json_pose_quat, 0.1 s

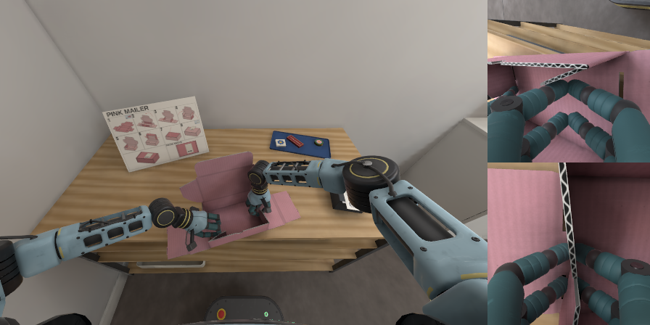R 464 -61 816, -11 -2 -99, -33 94 2, 0, tips 19 -3 128, 19 9 128, -19 6 127, -19 -6 127. L 371 100 852, 9 -60 -79, -12 78 -61, 0, tips 19 6 131, 19 -7 130, -19 -7 130, -19 6 131. Base. Head 0 48. Camera 128 0 1487, 67 0 -74, 0 -100 0
{"right": {"position": [0.464, -0.061, 0.816], "rotation": [0.058, 0.168, -0.984, 0.002], "gripper": 0.000, "thumb": [0.019, -0.003, 0.128], "index": [0.019, 0.009, 0.128], "middle": [-0.019, 0.006, 0.127], "ring": [-0.019, -0.006, 0.127]}, "left": {"position": [0.371, 0.100, 0.852], "rotation": [0.024, -0.071, 0.944, -0.322], "gripper": 0.000, "thumb": [0.019, 0.006, 0.131], "index": [0.019, -0.007, 0.130], "middle": [-0.019, -0.007, 0.130], "ring": [-0.019, 0.006, 0.131]}, "base": [0.000, 0.000, 0.000], "head": [0.000, 0.837]}

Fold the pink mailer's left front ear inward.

{"right": {"position": [0.463, -0.062, 0.809], "rotation": [0.069, 0.165, -0.984, 0.006], "thumb": [0.019, 0.015, 0.115], "index": [0.019, -0.021, 0.107], "middle": [-0.019, -0.024, 0.105], "ring": [-0.019, 0.024, 0.105]}, "left": {"position": [0.382, 0.138, 0.900], "rotation": [0.033, -0.087, 0.939, -0.330], "thumb": [0.019, 0.005, 0.130], "index": [0.019, -0.004, 0.129], "middle": [-0.019, -0.004, 0.129], "ring": [-0.019, 0.003, 0.129]}}
